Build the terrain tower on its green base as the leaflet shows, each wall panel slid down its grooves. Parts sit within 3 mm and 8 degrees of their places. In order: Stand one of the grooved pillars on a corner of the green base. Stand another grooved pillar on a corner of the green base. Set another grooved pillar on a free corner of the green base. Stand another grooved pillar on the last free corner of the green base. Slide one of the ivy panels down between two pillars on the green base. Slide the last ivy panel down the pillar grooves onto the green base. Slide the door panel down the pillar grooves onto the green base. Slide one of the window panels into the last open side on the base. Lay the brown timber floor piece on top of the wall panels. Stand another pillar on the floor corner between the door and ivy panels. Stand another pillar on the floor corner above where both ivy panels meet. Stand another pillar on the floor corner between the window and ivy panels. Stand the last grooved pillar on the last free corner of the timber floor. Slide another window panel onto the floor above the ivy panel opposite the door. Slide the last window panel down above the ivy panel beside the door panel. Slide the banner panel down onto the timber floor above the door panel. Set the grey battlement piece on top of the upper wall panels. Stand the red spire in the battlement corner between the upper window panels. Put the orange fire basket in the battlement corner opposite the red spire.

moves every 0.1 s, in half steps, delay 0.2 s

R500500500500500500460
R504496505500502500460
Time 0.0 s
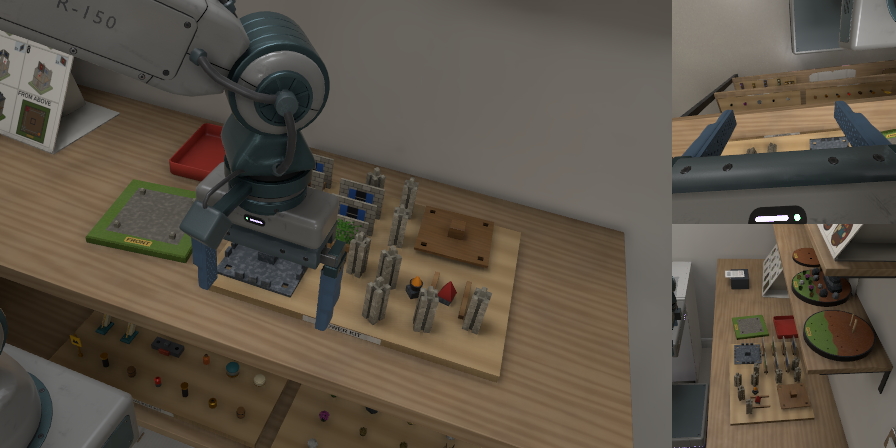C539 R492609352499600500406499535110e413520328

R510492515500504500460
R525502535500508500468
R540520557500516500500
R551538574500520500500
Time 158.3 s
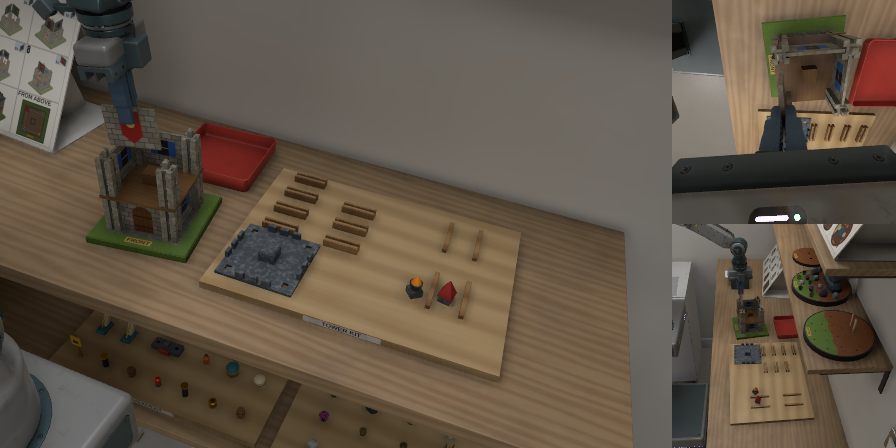C539 R435619442508600498518500598003e391528372

hold
hold
R502508499
R500518500
R500518500
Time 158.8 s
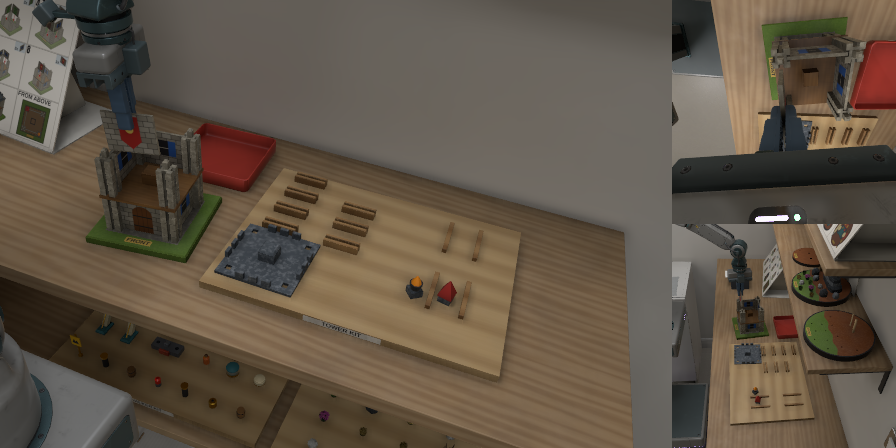C539 R435621443508600498518500598003e391528372

R500514500
R498510501
R498510501
R498508501
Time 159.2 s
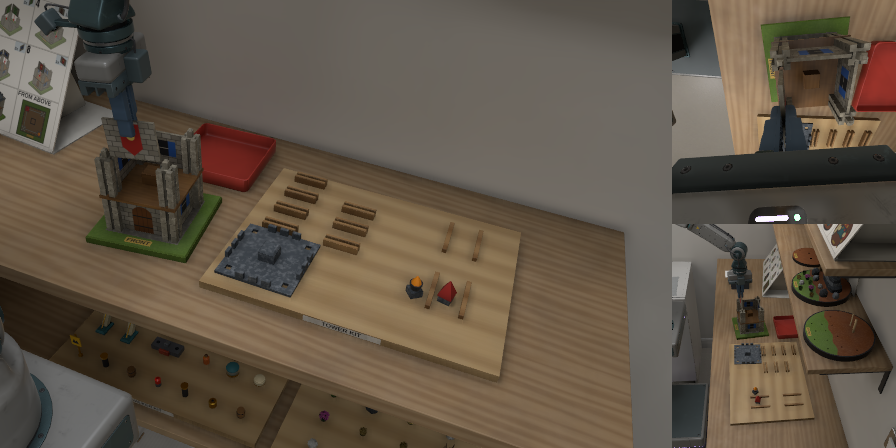C539 R435624442508600498518500598003e391529374

R500508500
R502510499501500502500
R502512499500500506500
R504514499501500508500
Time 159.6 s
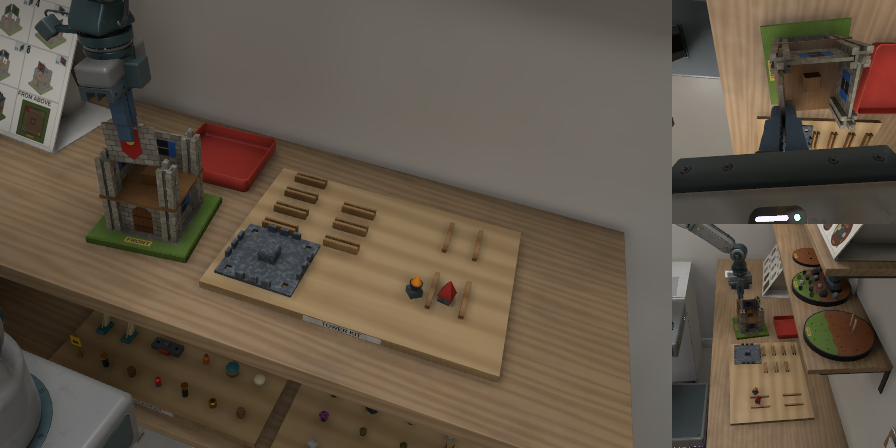C539 R435626443508600498518500598003e390529375

R506518498502502510500
R504528499502502510500
R502536499501500508500
R502540499
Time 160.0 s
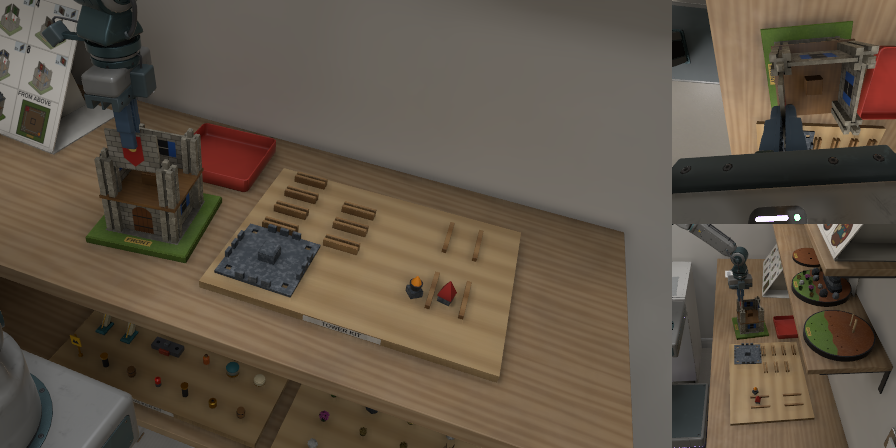C539 R435629442502600499519501598003e393529377

R500540500
R500534500
R500526500
R502516499
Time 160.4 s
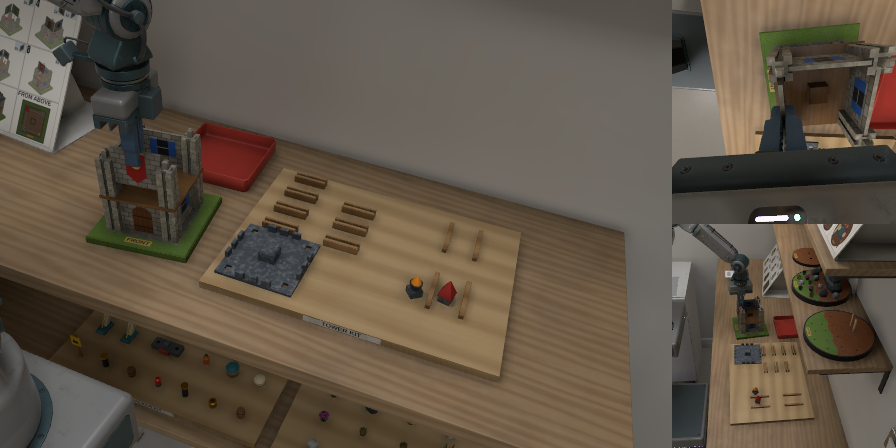C539 R436638442499600499519501598003e393532382

R500510500
hold
R500502500
hold
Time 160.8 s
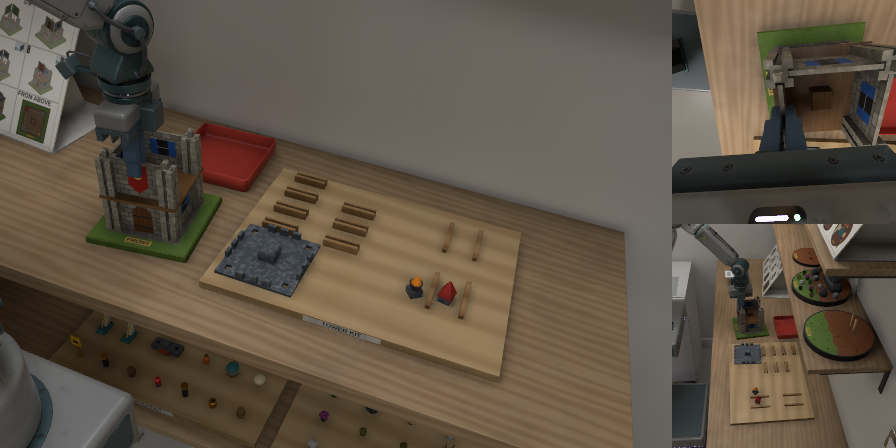C539 R436641442499600499519501598003e393533384

hold
R500500500500500500515
hold
hold
hold
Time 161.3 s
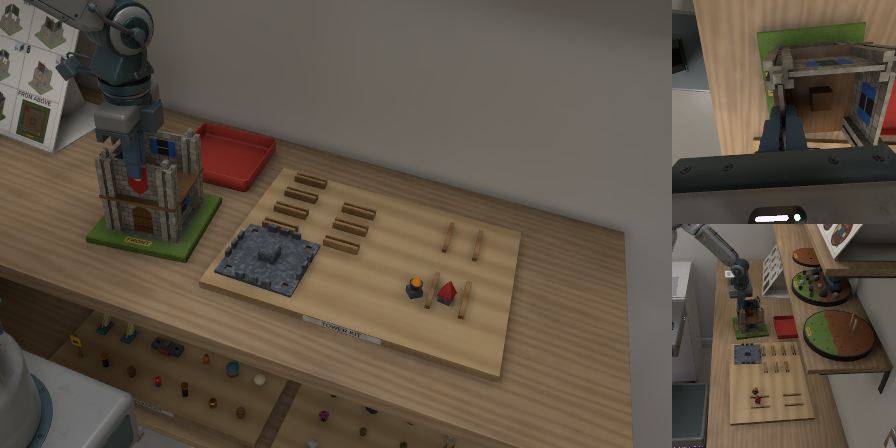C539 R436641442499600499519501598018e393533384

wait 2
R500484500500500500526
R502466499
R506442498e505482468
R516428496e509480462
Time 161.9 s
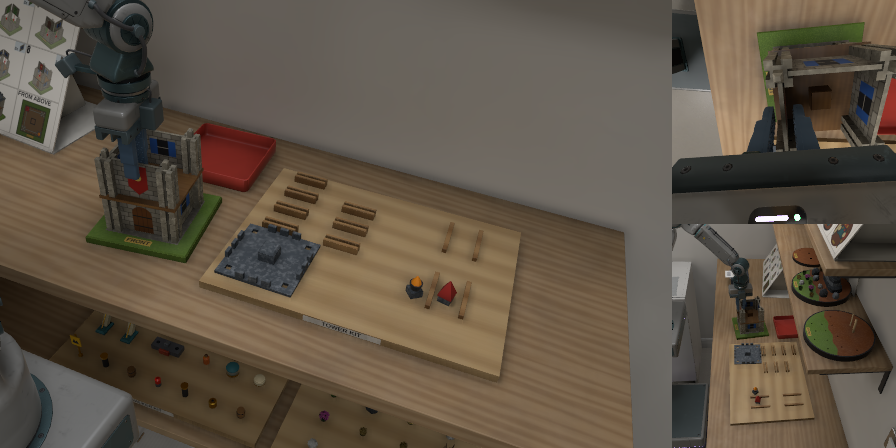C539 R436638442499600499519501598044e393531382

R544440491500504500500
R575466483500508500500
R600496480500508500500
R605516478500508500500
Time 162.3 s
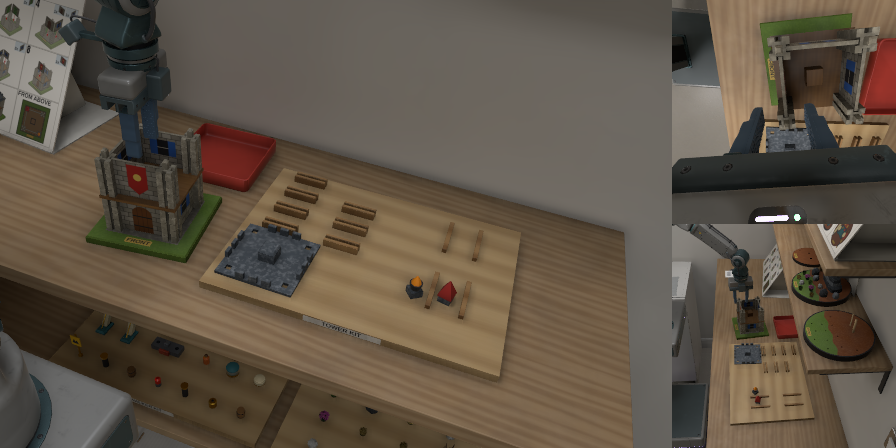C539 R444626440499600500521500598044e397528377

R607530477500510500500
R608534479500510500500
R606540480500508500500e545530564
R600548480499508498500
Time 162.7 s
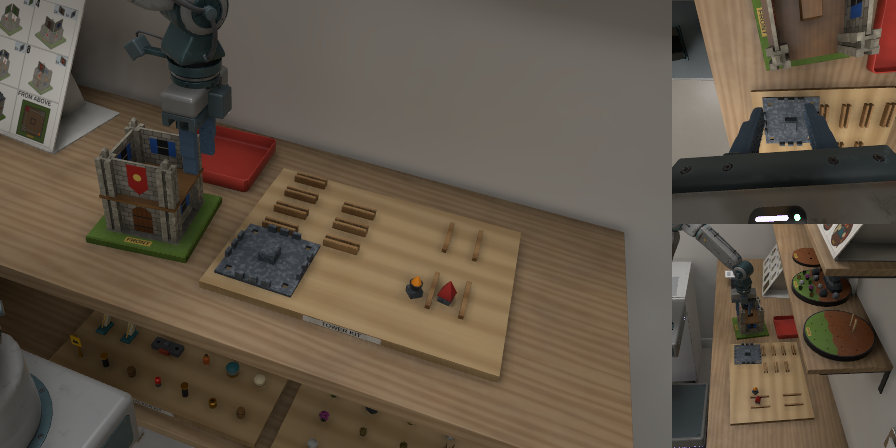C539 R469632435499600500528500596044e406531387

R588562482499506498500
R573576484500506500500
R546590491
R520592496
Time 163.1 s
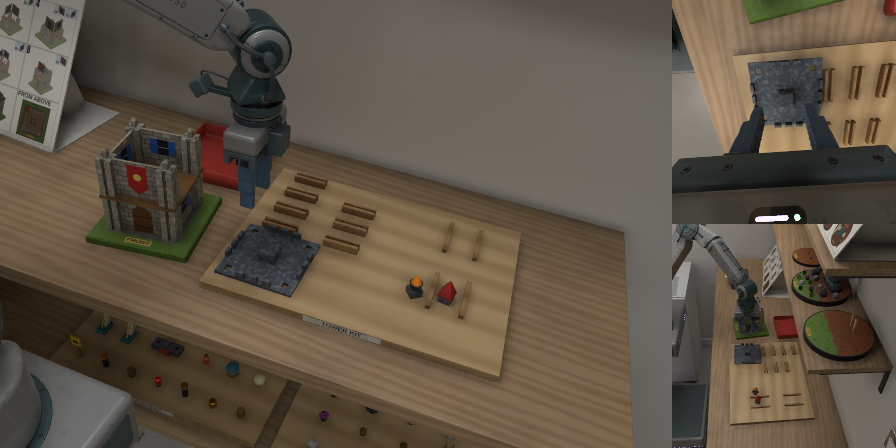C539 R487647432498600500533501594044e418540400

R503574501
R500548500
R498522501
hold
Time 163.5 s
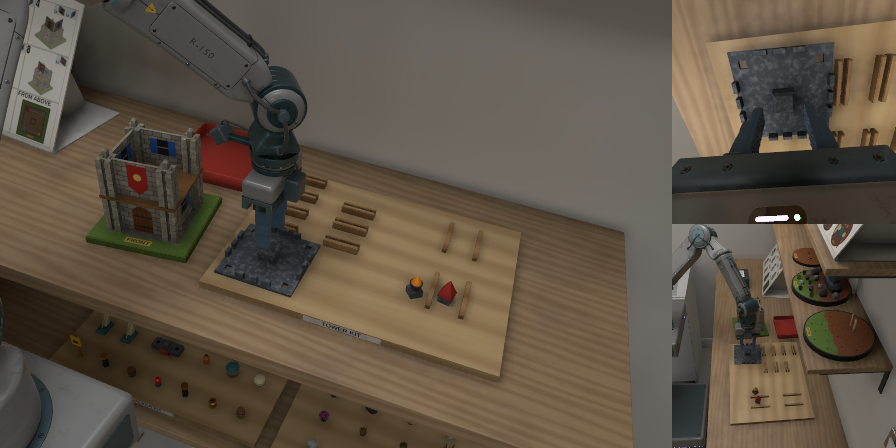C539 R488660432499600500533501594044e424546407

hold
hold
R502512499
R502524499
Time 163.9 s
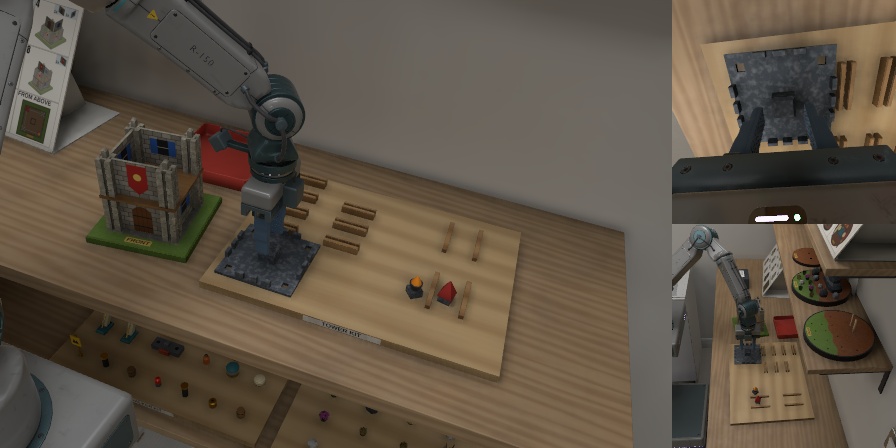C539 R488661431499600500533501594044e424547408

R500530500e504516516
R500526500e501516514
R500522500
R500516500
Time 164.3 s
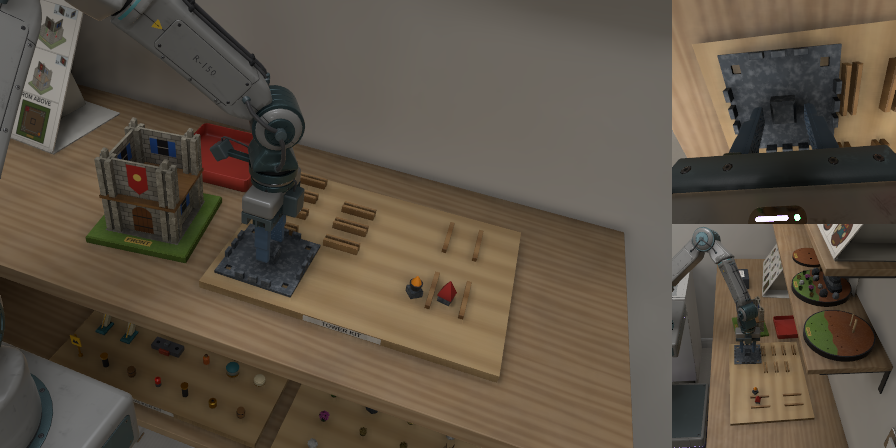C539 R488666431499600500533501594044e425550410

R500508500
hold
hold
R500500500500500500460
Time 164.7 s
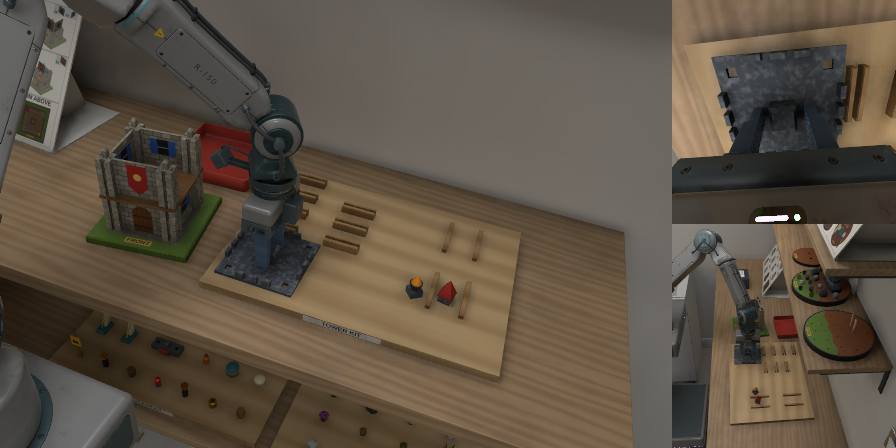C539 R488668431499600500533501594044e426551411

R500500500500500500460
R500500500500500500470
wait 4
R500496500
R500488500
R500466500
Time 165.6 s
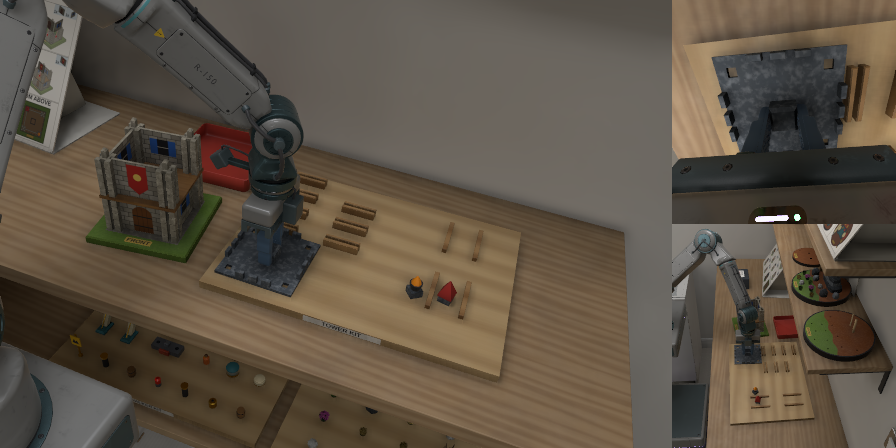C539 R488668431499600500533501594027e426551411

R500442500
R499416498
R499402498
R500396500
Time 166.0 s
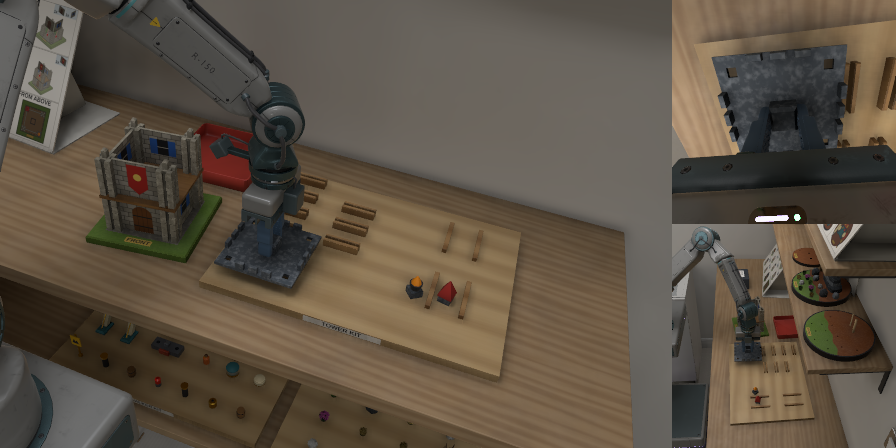C539 R488657431499600500533500594027e422545406

R498398501
R481406507e469468459
R460418518500496500500e461472462
R435440532500494500500
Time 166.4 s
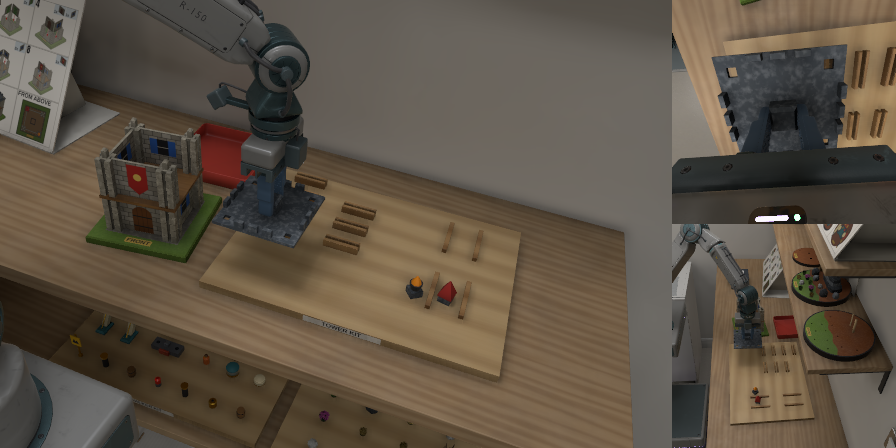C539 R487636432499600500533500594027e417537396

R421460540500492500500
R410476544500492500500
R406486546500492500500
R404492546500490500500
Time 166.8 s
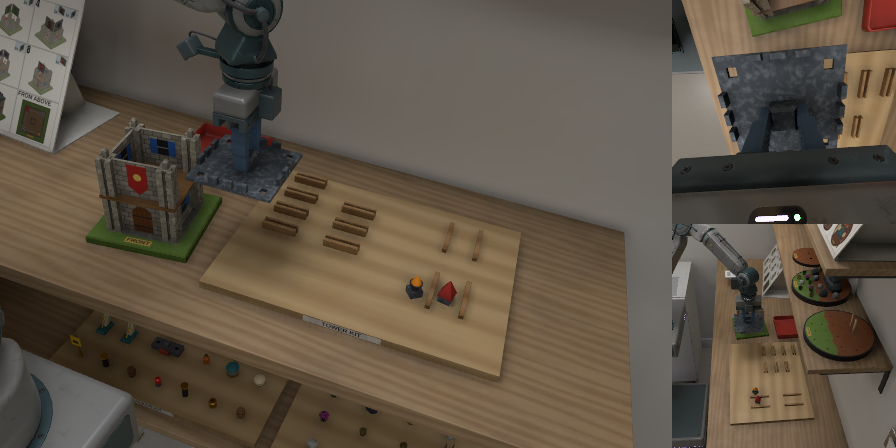C539 R471626440499600500528500596027e408533389

R408496545500490500500e458502491
R412500544501492502500e461506498
R420508538501492502500
R444514527
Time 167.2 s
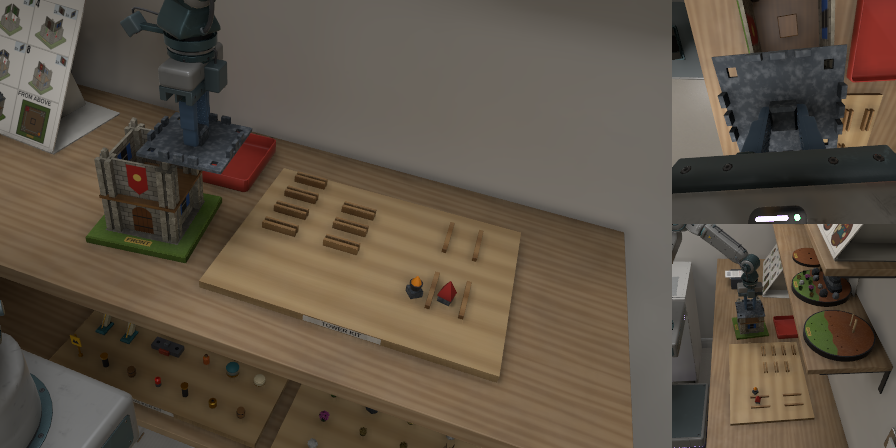C539 R454625448500600500522500597027e399533387

R469516514
R490512506
R498506501500498500500
R500500500
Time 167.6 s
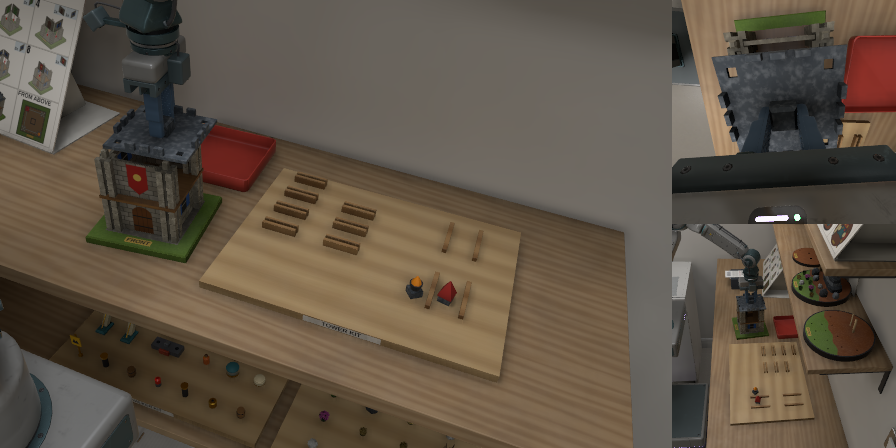C539 R443628453499600500519500598027e396534388

hold
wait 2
R500500500
R494500500
R490500502
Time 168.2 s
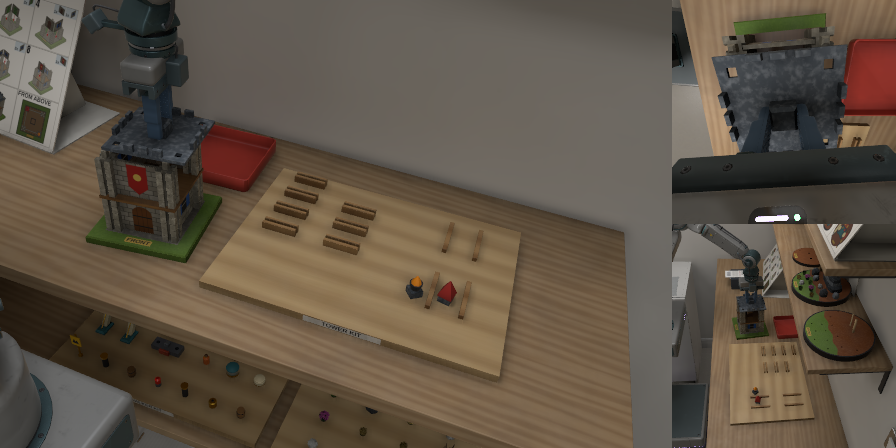C539 R443628453499600500519500598027e396534388

R488500503
R488500503
R488502503
R488502503
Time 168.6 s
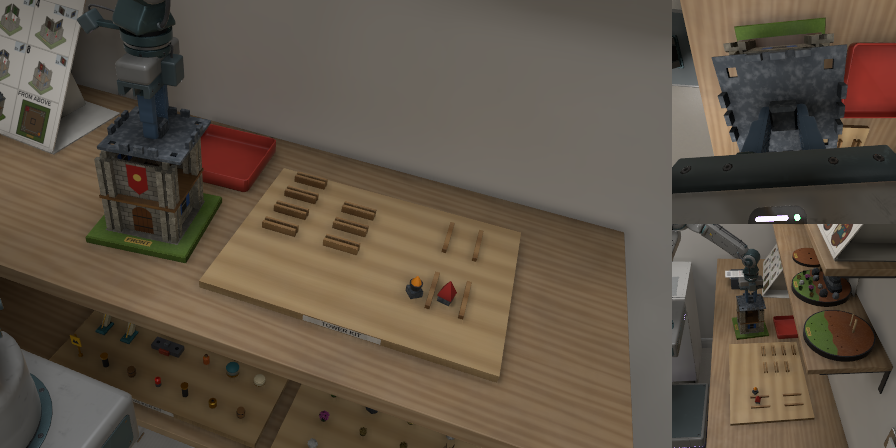C539 R441628454499600500519500598027e395534388

R490502502
R494506500
R496510500
R496510501
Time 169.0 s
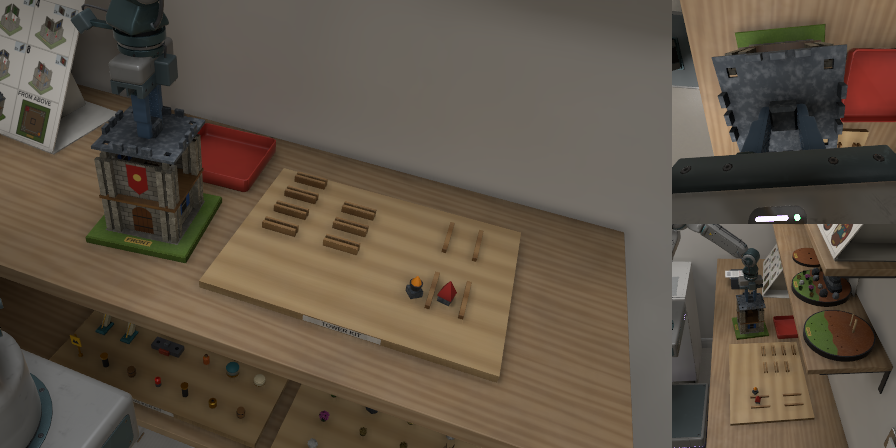C539 R439629454499600500519500598027e394534388

R496510501
R498510501
R500512500
R500512500
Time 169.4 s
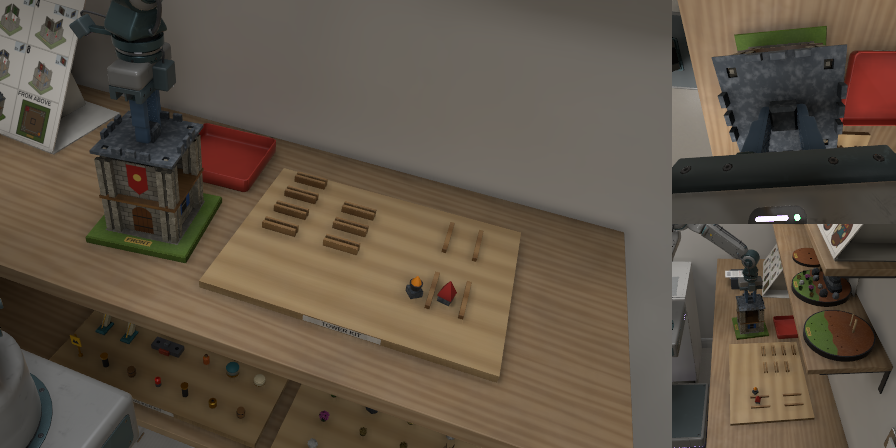C539 R438631454499600500519501598027e393535389

R502510499
R501506497
R500504500
R500502500
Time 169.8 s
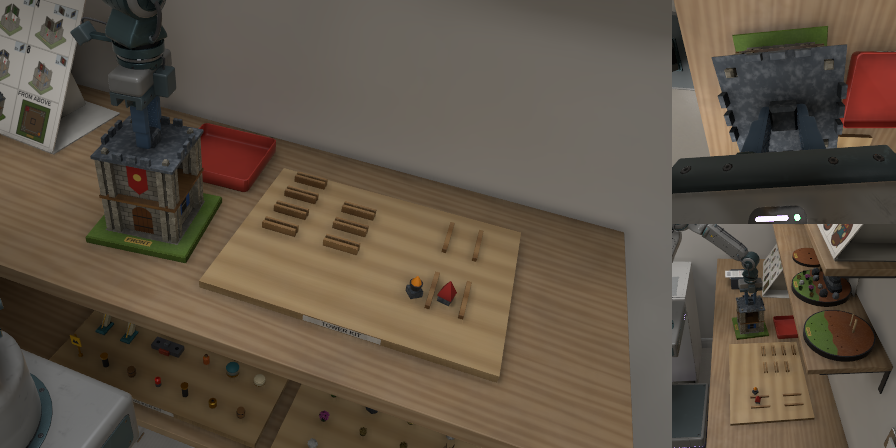C539 R438634454499600500519500598027e393536390

hold
R500500500500500500500
hold
R500500500
R500500500500500500510
hold
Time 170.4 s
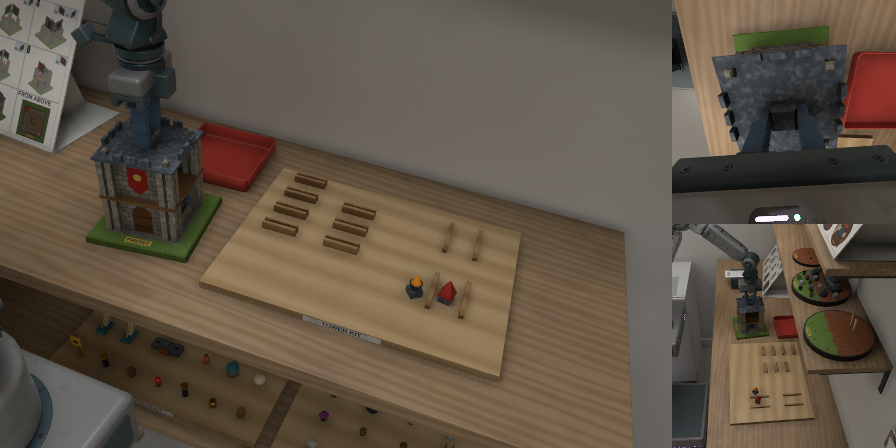C539 R438634454499600499519501598027e393536390

hold
hold
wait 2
R500486500
R502468499
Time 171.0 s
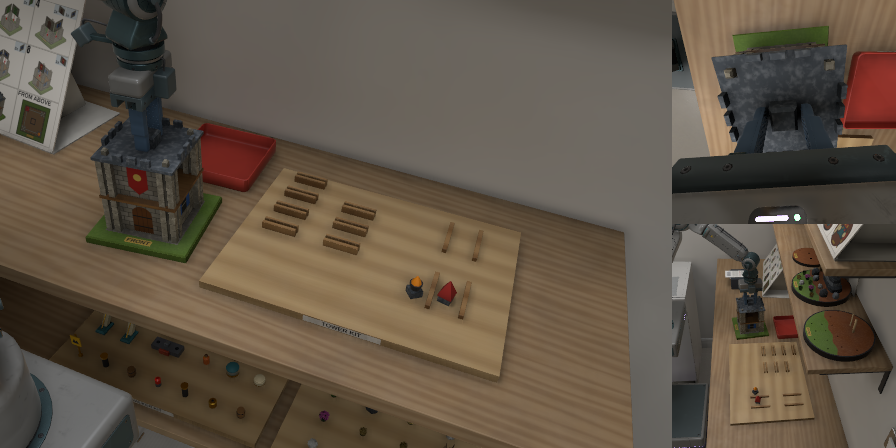C539 R438634454499600499519501598037e393536390

R506446498
R515438494500502500500
R542454486500504500500e515490488
R573482478500506500500
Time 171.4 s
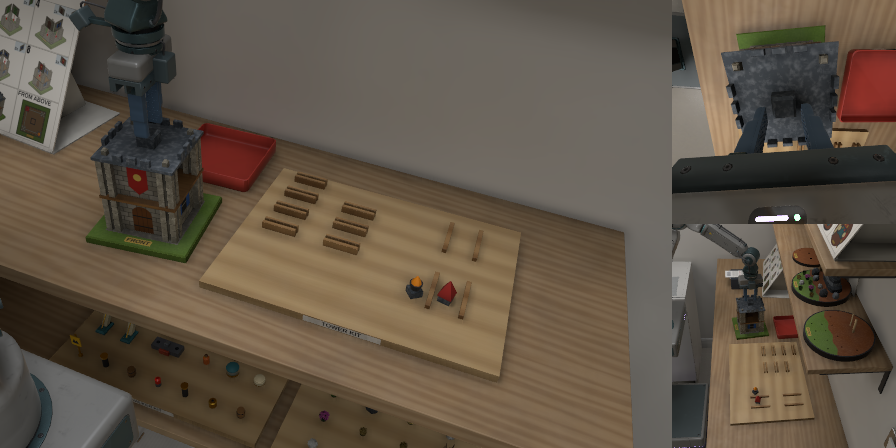C539 R440623453499600499519501598037e395533386

R594508471500508500500
R601524467500508500500
R603530466500508500500
R603530468500510500500
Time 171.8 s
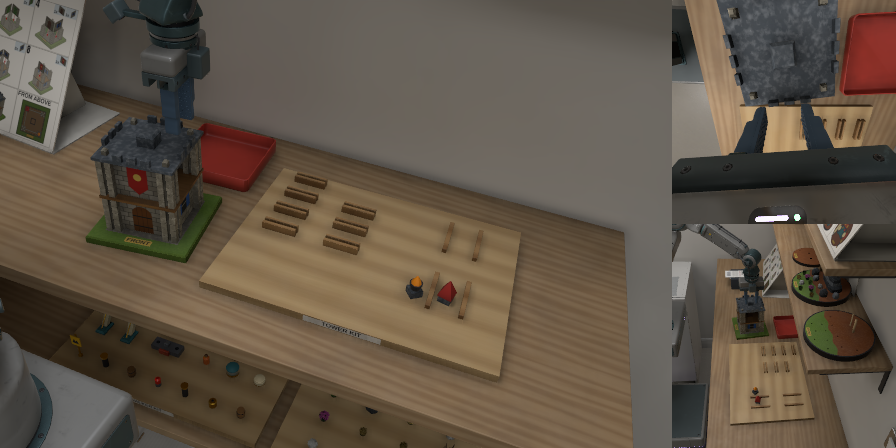C539 R457624448499600500524501597037e401533388

R605530467500510500500
R604530465499508498500e551524542
R603530466499508498500e553528541
R603532468500508500500e560530538
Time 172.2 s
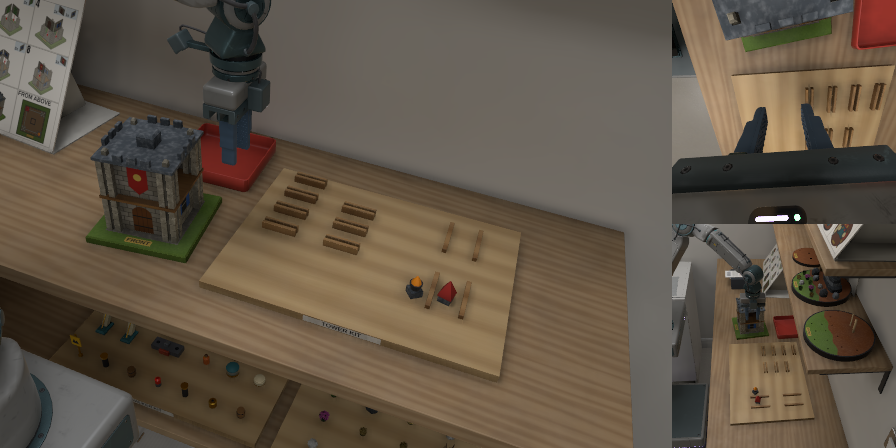C539 R479630441499600500530501595037e412537396

R605532467500510500500
R605530467502510499500
R603530466501508497500
R603530466499508498500
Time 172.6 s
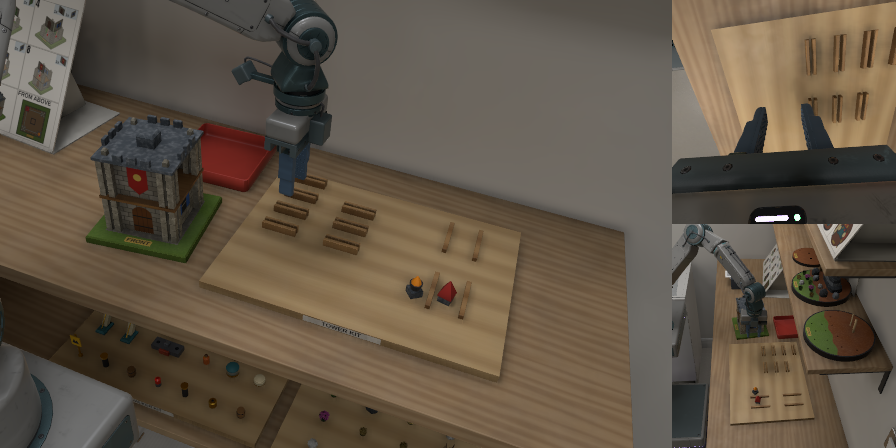C539 R501637434498600500537501593037e426543404

R603530468500508500500
R603530468500510500500e582546517
R604530465502510499500e581550513
R603530468501508497500
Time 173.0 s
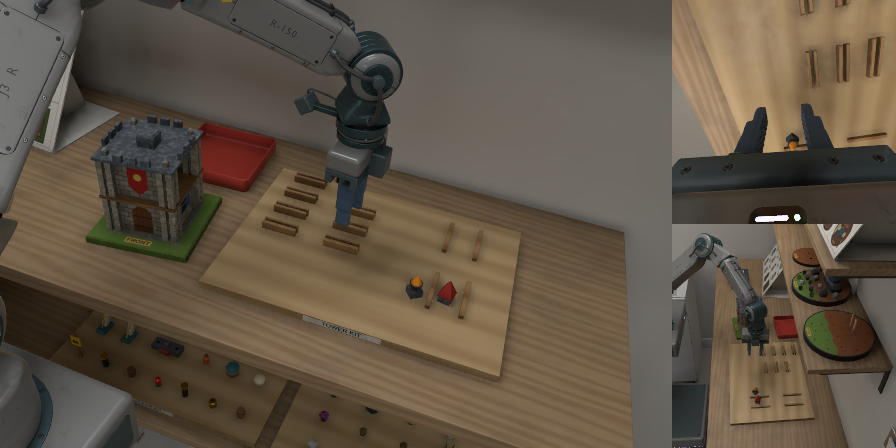C539 R522644427498600500543501591037e444552407

R603530468499508498500
R603530468500508500500
R597534468500508500500
R588534472502508499500
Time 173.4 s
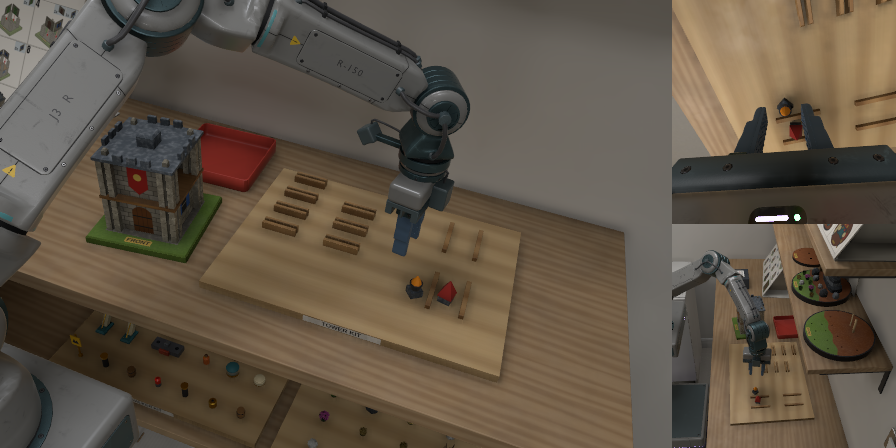C539 R544650420498600500548501588037e462563407

R562532482501506497500
R536526488
R514514497
hold
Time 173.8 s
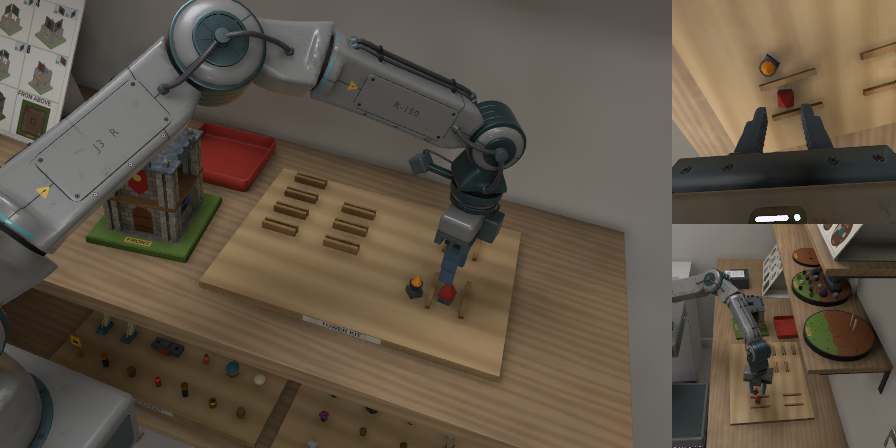C539 R558657415499600500552500586037e474573404

R500500500
hold
R500502500
R500510500500502500500
R500524500
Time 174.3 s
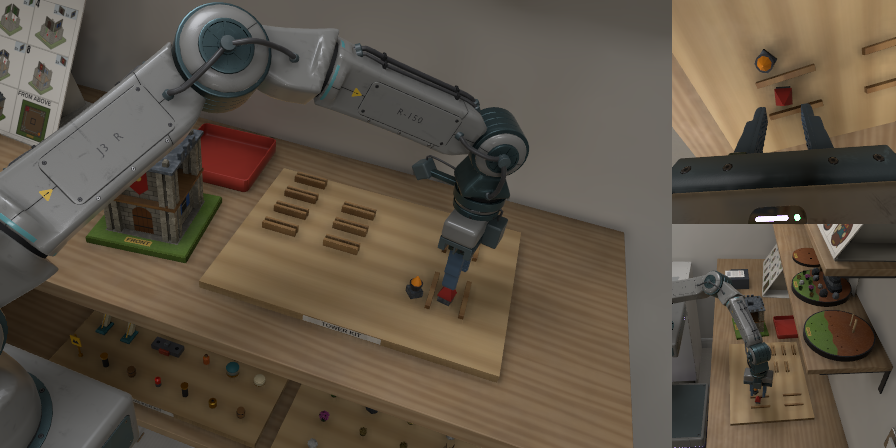C539 R558658415499600501552500586037e475573404

R500536500500502500500
R500542500500502500500
R500538500e504522509
R500530500
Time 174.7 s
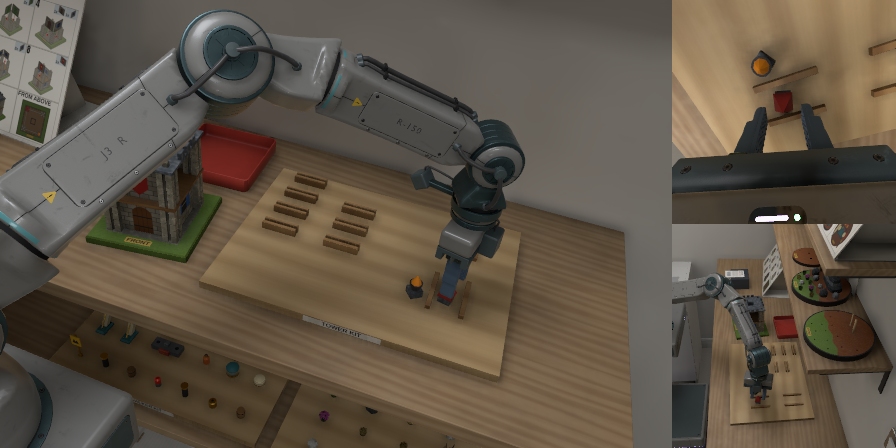C539 R558665415499600500553500585037e476576405

R498520501
R497514499
R500506500
hold
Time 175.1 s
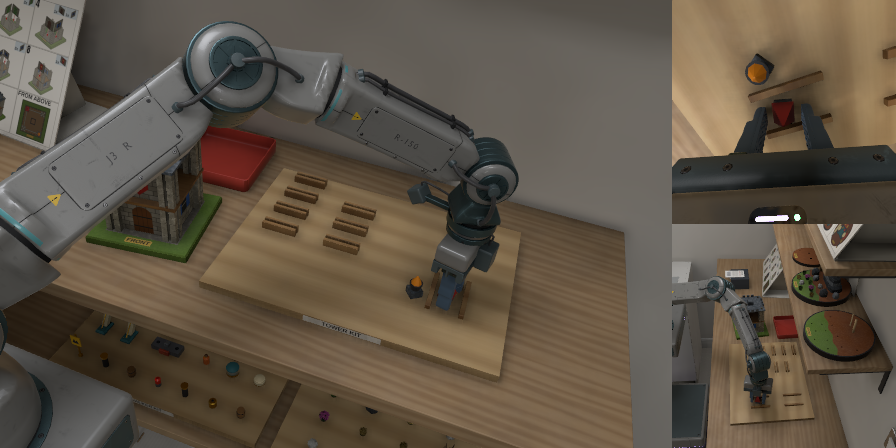C539 R558669415499600500553500585037e476579406

hold
hold
R500500500500502500463
hold
R500500500500500500500
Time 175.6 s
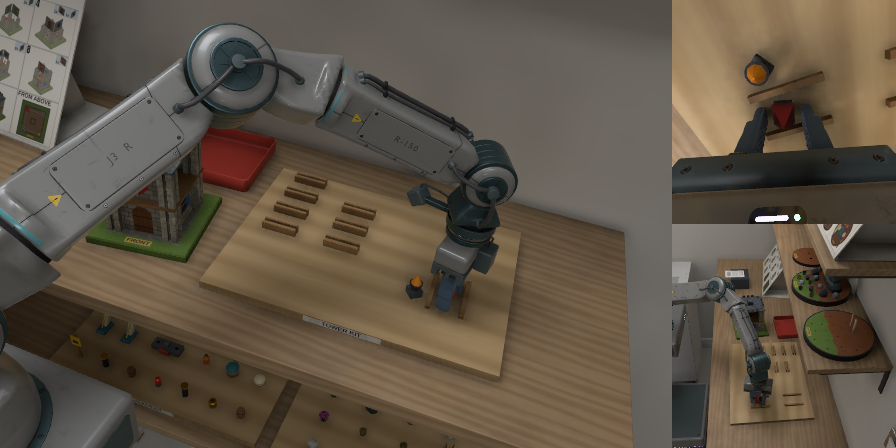C539 R558669415499600500554500584033e477579406

hold
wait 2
R500496500
R500492500
R500474500
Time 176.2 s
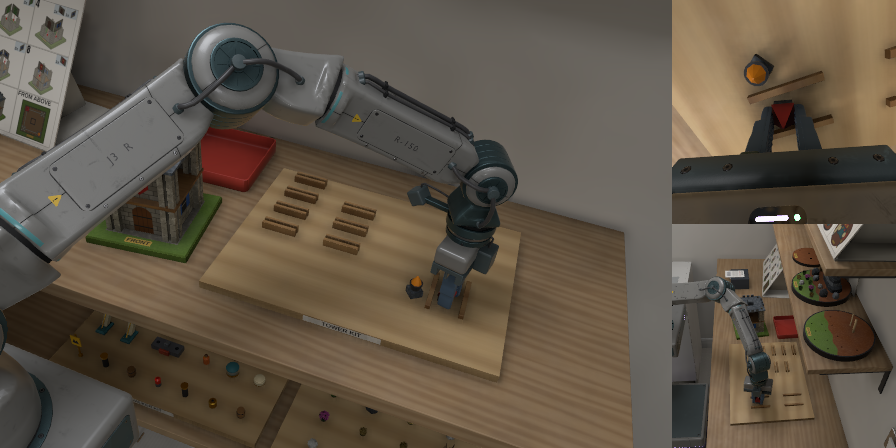C539 R558669415499600500554500584022e477579406

R498448501
R483426505
R460418514500496500500
R435426526500494500500
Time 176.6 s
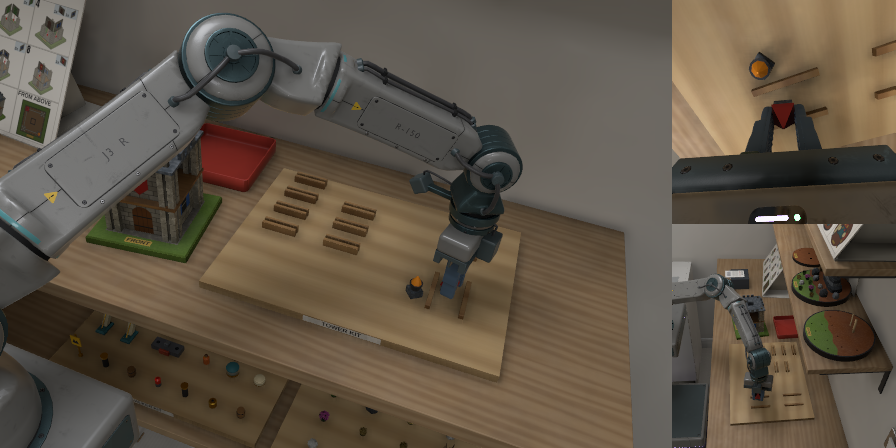C539 R557660416499600501554500584022e474574405

R417442535500494500500e423444518
R407456537498492501500
R401466539499492503500
R401472539499492503500
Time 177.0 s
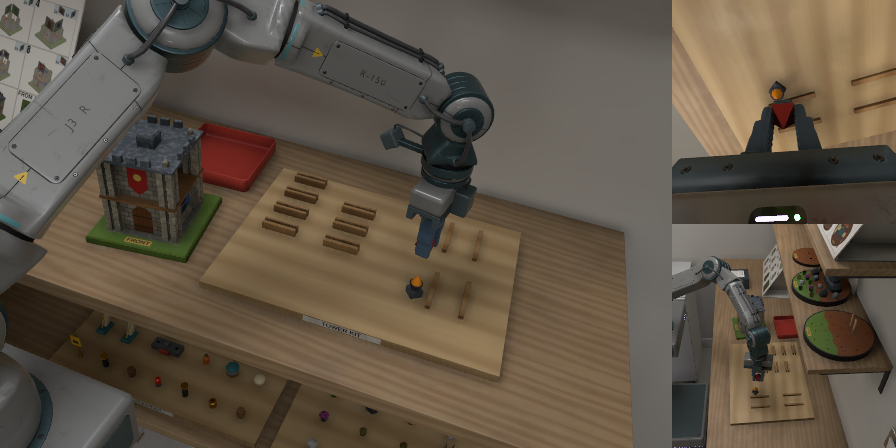C539 R539646423500600500548500588022e459561408

R401474539500492500500
R400474542500492500500e416460501
R400474540500492500500
R400476542499492503500
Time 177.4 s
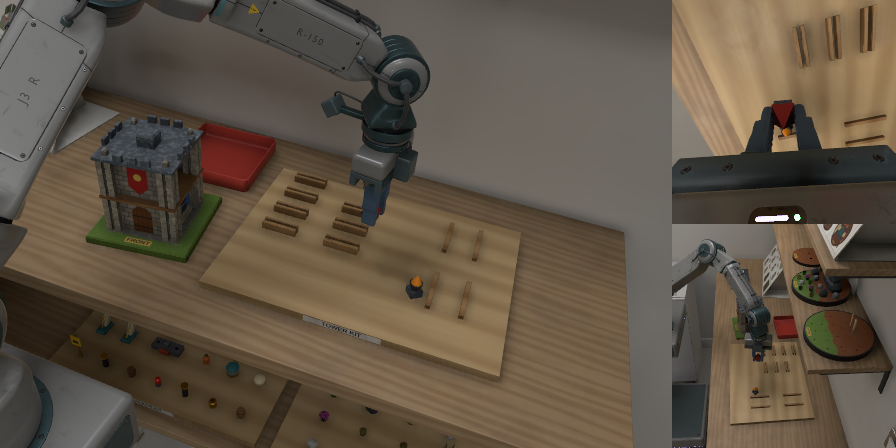C539 R521641431500600500544500590022e441551408

R401474539499490503500
R401474539500490500500
R400474540500492500500
R400474542500492500500e432480482
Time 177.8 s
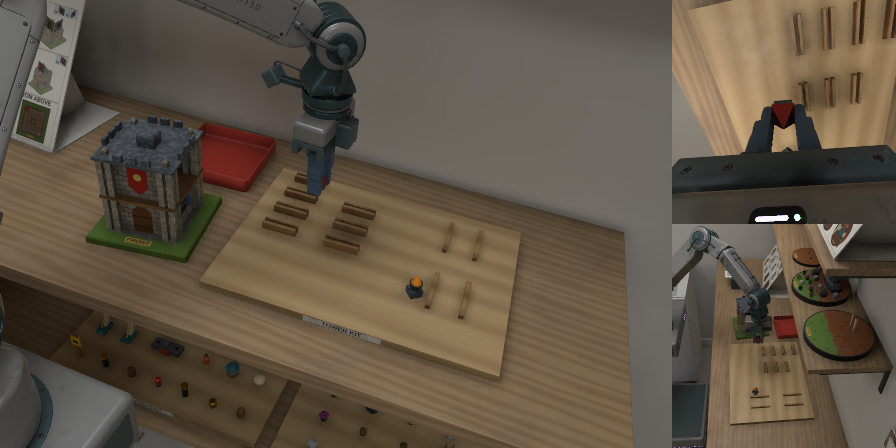C539 R500636439499600500538500593022e426544405

R402474541500492500500e434484481
R402474541500492500500
R400474542501492502500
R400474542499492503500
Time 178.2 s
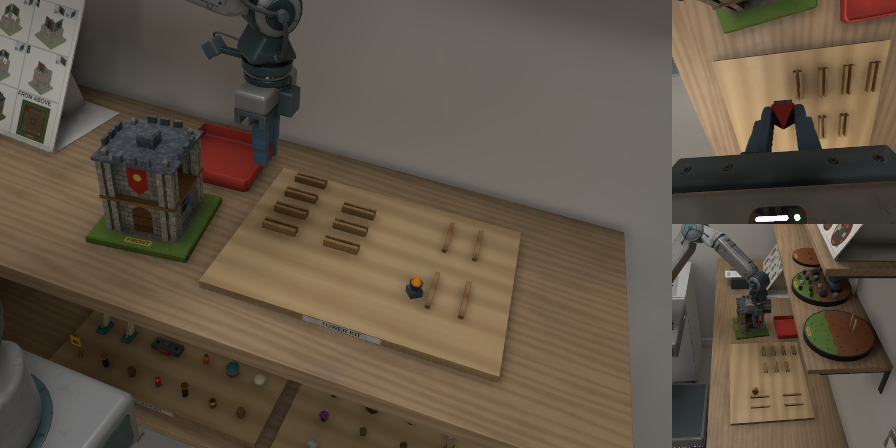C539 R479630448500600500532500595022e412540400

R401474539498492501500
R400474542500492500500
R400474540500490500500e454496482
R400478542501490502500e456500487
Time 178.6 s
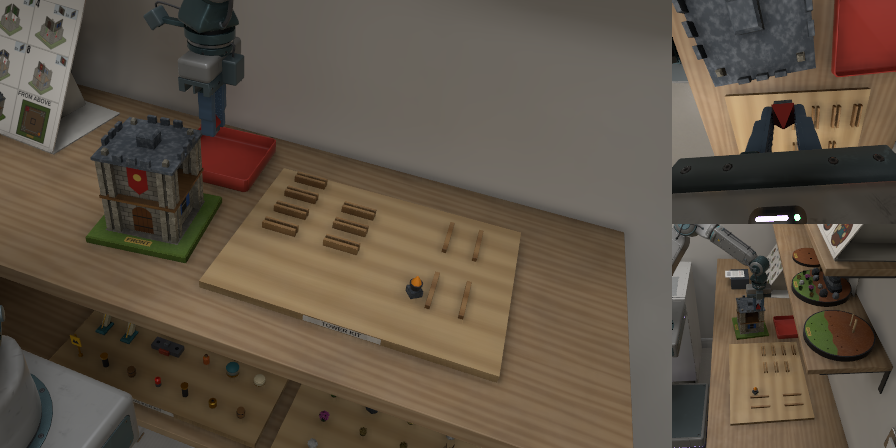C539 R458625457500600499527501596022e402537395

R400484542500492500500e458504491
R406500539500492500500e462510498
R418524532500492500500e466516507
R442538523
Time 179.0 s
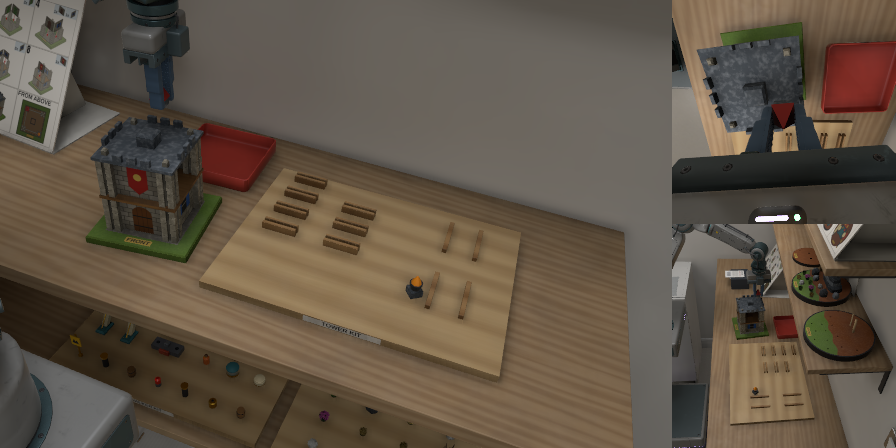C539 R437621465500600499520501598022e393538393

R473538513
R493528503
hold
hold
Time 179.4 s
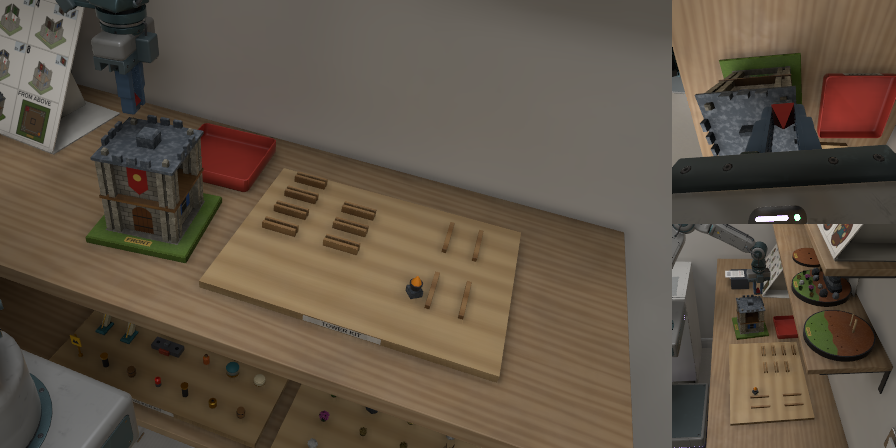C539 R430629468500600499519501598022e389541396

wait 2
R500500500
R500504500
R500510500
R503512501501500502500
